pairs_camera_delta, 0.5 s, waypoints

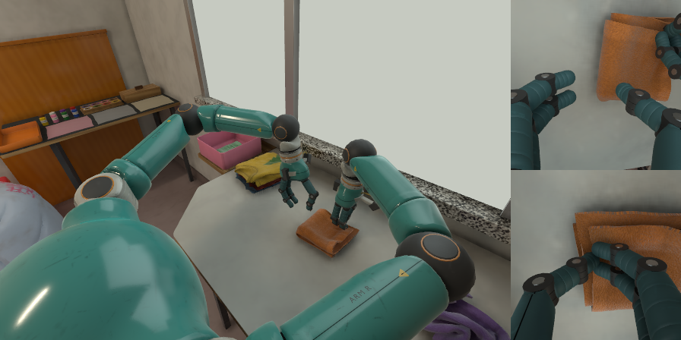R 254 151 745, 4 81 59, -71 44 -55, 0, tips 0 -5 145, 12 4 146, -12 4 146. L 134 99 758, 24 88 40, 68 14 -72, 41, tips 0 29 145, 12 -29 146, -12 -29 147. Base. Camera 598, -8 -83 -56

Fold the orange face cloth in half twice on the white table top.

R: position x=+2 y=-2 z=-7 rotation rx=-1.6 ry=-1.3 rz=+1.2 grip=+12 thumb thumb_x=+0 thumb_y=-11 thumb_z=+1 index index_x=+0 index_y=+11 index_z=+1 middle middle_x=+0 middle_y=+11 middle_z=+1 | L: grip=+1 thumb thumb_x=+0 thumb_y=+0 thumb_z=+0 index index_x=+0 index_y=+0 index_z=+0 middle middle_x=+0 middle_y=+0 middle_z=+0 | base forward=+0 left=+0 turn_left=+0.0
